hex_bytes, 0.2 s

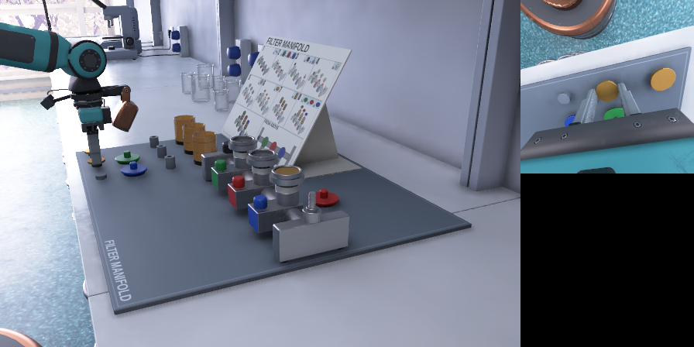R -391 358 1101, 0 100 0, -39 0 92, 39. Base. Camera 391, -1 35 94, 100 2 0

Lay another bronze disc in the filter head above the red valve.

7FD8077CF800800800AEB800800800
